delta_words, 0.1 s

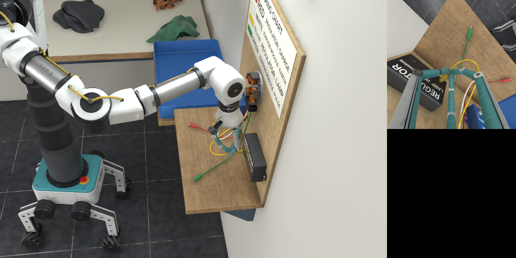R 148 992 861, 12 99 2, -34 2 94, 0, tips 0 -10 199, 2 2 199, -6 3 197. Base. Camera 1944, 2 72 69, 100 -3 0

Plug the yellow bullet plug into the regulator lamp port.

R right 4 up 1 away 1 tipright 1 open 26t500521491i474483486m521488490 B500500500
